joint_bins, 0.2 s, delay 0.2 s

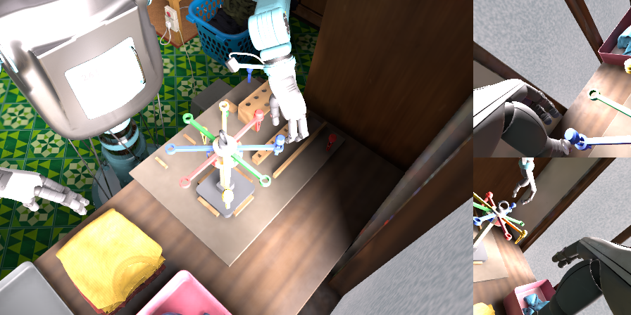R joints 58 86 -33 124 101 -50 -3, 447 -282 353, 26 22 -94, 72 61 34, 96, tips 15 -12 123, 21 106 124, 4 106 125. L joints 103 38 -80 89 71 -76 42, 602 179 327, 0 1 -100, -98 18 1, 38, tips 15 -20 125, 21 -73 126, 4 -73 125. Torso joints 321. Base. Camera 879 -238 991, -37 37 -85, 68 73 2

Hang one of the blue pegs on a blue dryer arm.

128 128 128 128 128 128 128 255 128 128 128 128 128 128 128 128 128 125 127 126 128 125 129 129 99 128 128 128 128 128 128 128 128 128 128 128 128 128
